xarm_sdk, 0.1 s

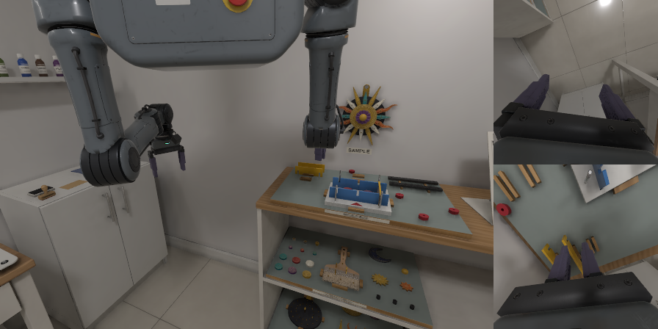R 470 -426 124, -1 -1 -100, -69 72 0, 24. L 359 200 148, 0 0 -100, -50 87 0, 94. Base. Camera -509 -29 456, 94 -7 -33, -9 -100 -4
right.set_servo_cartesian([470.2, -426.3, 124.3, 179.9, -0.7, -136.0])
right.set_gripper_position(216)
left.set_servo_cartesian([359.2, 200.3, 148.1, 179.9, -0.1, -150.1])
left.set_gripper_position(850)
base.move(0.0, 0.0, 0.0)

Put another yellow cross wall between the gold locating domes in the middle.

right.set_servo_cartesian([512.9, -403.1, 121.3, 179.9, -0.2, -123.0])
left.set_servo_cartesian([359.3, 200.3, 148.1, 180.0, -0.2, -150.1])
base.move(-0.1, -0.1, 0.0)
